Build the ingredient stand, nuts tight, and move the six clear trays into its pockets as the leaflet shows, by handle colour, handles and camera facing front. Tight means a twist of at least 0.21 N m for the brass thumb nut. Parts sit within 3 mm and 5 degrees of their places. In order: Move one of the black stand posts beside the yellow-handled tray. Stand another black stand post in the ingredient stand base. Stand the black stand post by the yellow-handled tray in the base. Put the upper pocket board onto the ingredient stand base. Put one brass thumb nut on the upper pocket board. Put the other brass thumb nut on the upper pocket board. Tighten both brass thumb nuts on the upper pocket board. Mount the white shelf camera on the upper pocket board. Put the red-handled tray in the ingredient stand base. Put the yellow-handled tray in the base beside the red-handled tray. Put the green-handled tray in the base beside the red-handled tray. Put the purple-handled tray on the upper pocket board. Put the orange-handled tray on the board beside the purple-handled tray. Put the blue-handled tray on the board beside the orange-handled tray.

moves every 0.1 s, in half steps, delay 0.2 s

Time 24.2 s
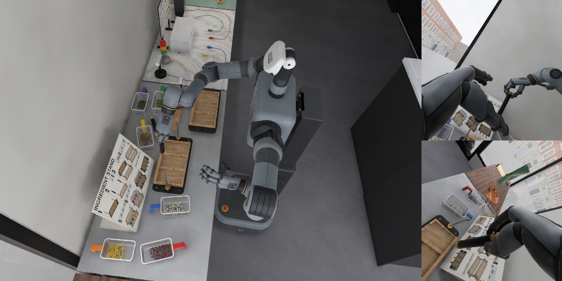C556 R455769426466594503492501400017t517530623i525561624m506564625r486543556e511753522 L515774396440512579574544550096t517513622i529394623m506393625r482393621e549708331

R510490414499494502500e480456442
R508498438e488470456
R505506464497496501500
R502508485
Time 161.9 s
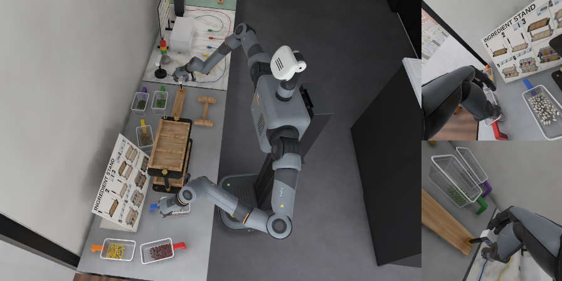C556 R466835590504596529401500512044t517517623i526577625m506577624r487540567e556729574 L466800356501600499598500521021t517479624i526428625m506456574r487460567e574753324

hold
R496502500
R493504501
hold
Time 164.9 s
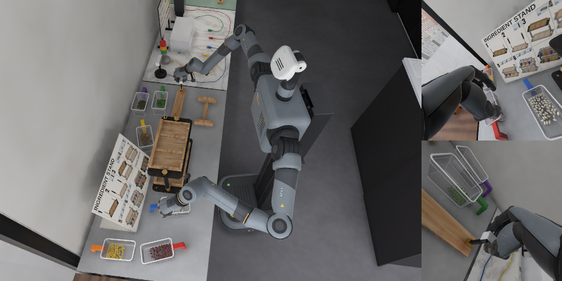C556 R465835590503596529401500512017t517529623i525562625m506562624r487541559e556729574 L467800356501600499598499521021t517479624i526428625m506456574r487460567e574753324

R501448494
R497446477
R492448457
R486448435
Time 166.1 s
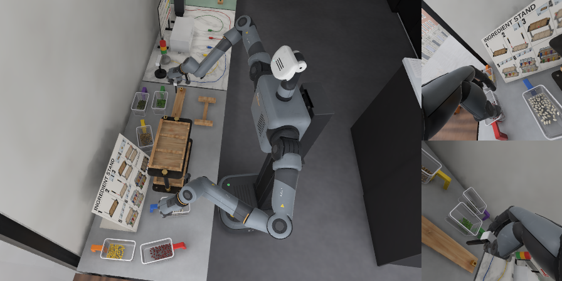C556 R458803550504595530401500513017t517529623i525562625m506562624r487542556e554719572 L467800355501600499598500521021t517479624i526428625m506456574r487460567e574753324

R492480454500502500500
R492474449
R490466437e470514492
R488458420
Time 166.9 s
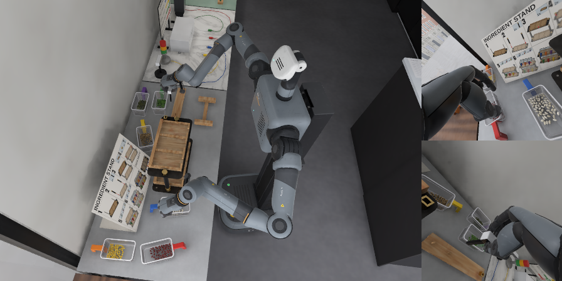C556 R453789521504595529401500514017t517529623i525562625m506562624r487542556e538729567 L467800356501600499598500521021t517479624i526428625m506456574r487460567e574753324

R485458402e426526449
R487468410e433518448
R489478422e444516450
R493494448500502500500e462512462
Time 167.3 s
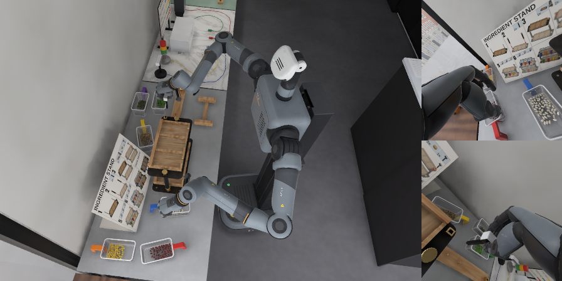C556 R450780500504595529401500514017t517529623i525562625m506562624r487542556e523735557 L467800356501600499598500521021t517479624i526428625m506456574r487460567e574753324

R496506470
hold
hold
hold
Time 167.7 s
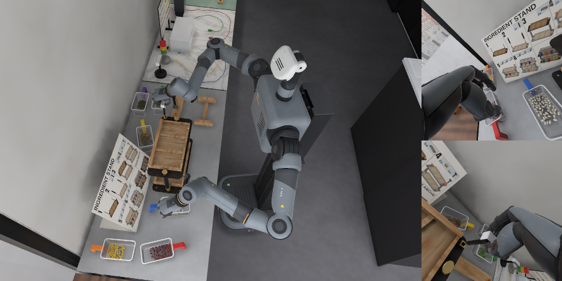C556 R449779489505595530401500515017t517529623i525562625m506562624r487542556e517737551 L467800355501600499598499521021t517479624i526428625m506456574r487460567e574752324

hold
R501502498498498499500
R504504498497496498500t503519494r500501500
R504504500497494498500
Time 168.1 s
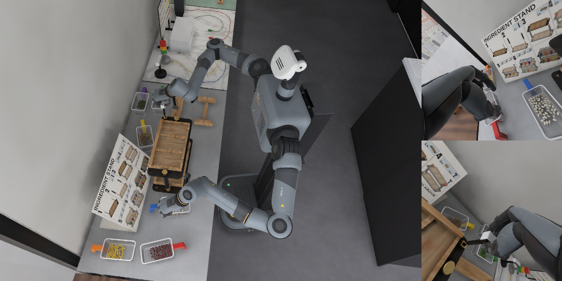C556 R449779489505596529401501514017t517529623i525562625m506562624r487542556e518737551 L467800355501600499598499521021t517479624i526428625m506456574r487460567e574752324

R504504500497496498500
hold
hold
hold
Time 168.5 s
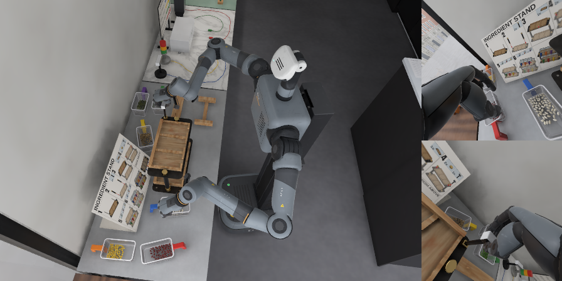C556 R450780489505596527401502511017t517529623i525562625m506562624r486543556e519737553 L467800356501600499598500521021t517479624i526428625m506456574r487460567e574752324

R500500500502498501500
R500500500503498502500
R500500500505500503500
hold
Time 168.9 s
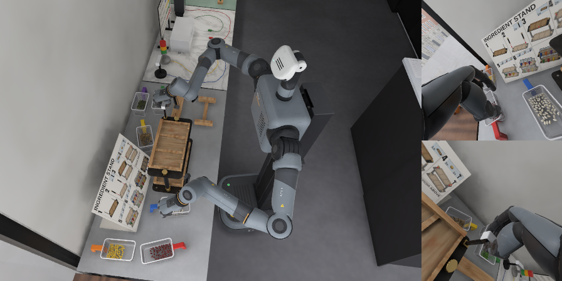C556 R450780489505596528401502511017t517529623i525562625m506562624r486543556e519737553 L467800355501600499598499521021t517479624i526428625m506456574r487460567e574752324

R500500500502500501500
hold
hold
hold
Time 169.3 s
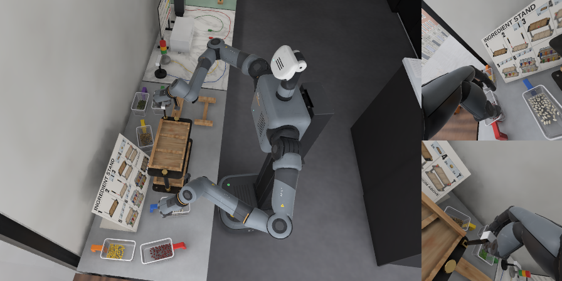C556 R450780489503595530401500511017t517529623i525562625m506562624r486543556e518737552 L467800355501600499598499521021t517479624i526428625m506456574r487460567e574752324

hold
hold
hold
R502500501
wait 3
R500500500
R498504503
R497508505
R498510503
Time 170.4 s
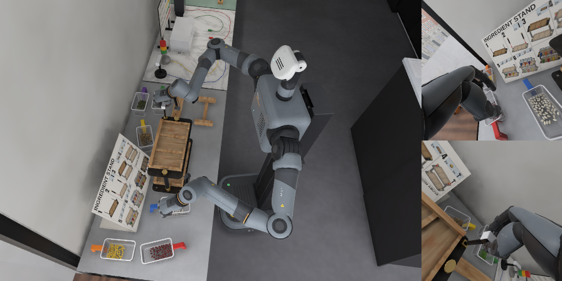C556 R450781490503595530401500511017t517529623i525562625m506562624r486543556e518738552 L467800355501600499598500521021t517479624i526428625m506456574r487460567e574752324

R500510500
R501512498
R500500500
hold
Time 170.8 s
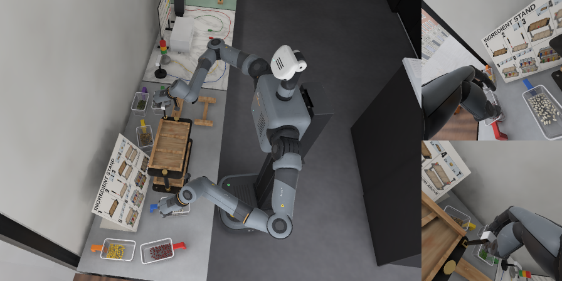C556 R449782490503595530401500511017t517529623i525562625m506562624r486543556e519738552 L467800356501600499598500521021t517479624i526428625m506456574r487460567e574752324

R499500502
hold
hold
hold
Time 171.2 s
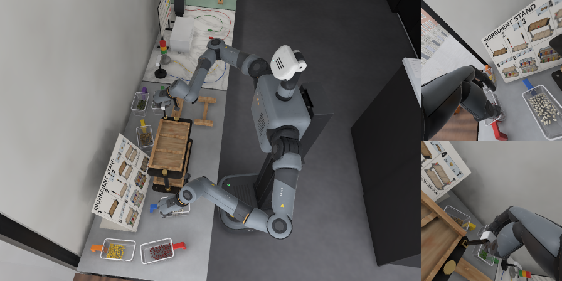C556 R449782490503595530401500511017t517529623i525562625m506562624r486543556e519738552 L466800356501600499598499521021t517479624i526428625m506456574r487460567e574752324

hold
R500496500
R500492500
R500490500
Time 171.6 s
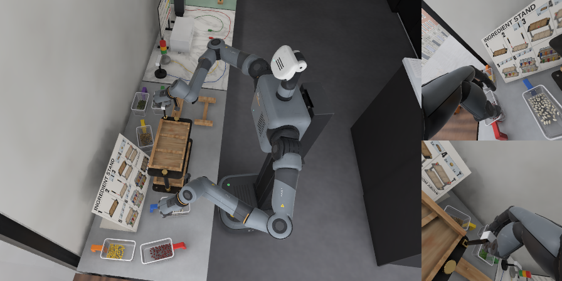C556 R449782490503595530401500511017t517529623i525562625m506562624r486543556e519738552 L467800355501600499598500521021t517479624i526428625m506456574r487460567e574752324

R499490502
hold
hold
hold
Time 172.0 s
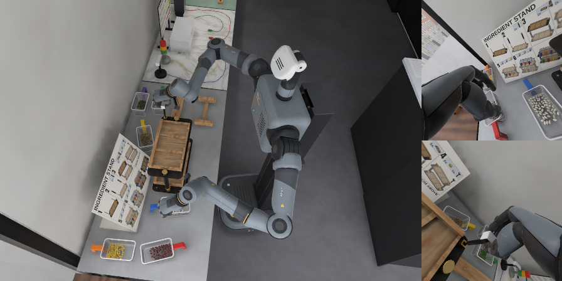C556 R449780490503595530401500511017t517529623i525562625m506562624r486543556e519737552 L467800355501600499598500521021t517479624i526428625m506456574r487460567e574752324

R501500498498498499500
R502500497497498498500
R504500498497500498500
R504500498497500498500
hold
